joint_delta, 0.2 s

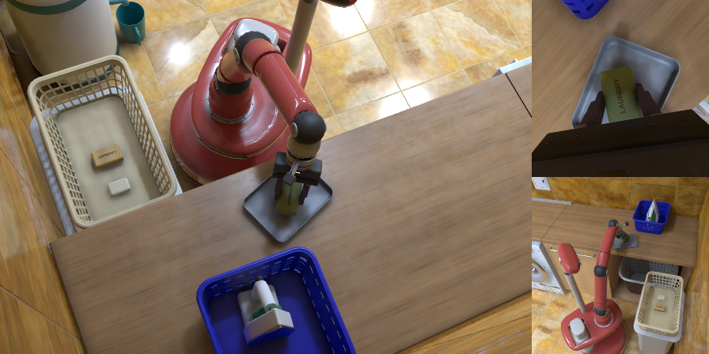R joints -39 12 4 56 -14 88 -151, 474 307 945, 43 9 -90, 20 -98 0, 51. Torso joints 188. Camera 1032 299 2496, -35 -4 -94, -36 93 10

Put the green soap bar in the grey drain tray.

R500491501522500487505486
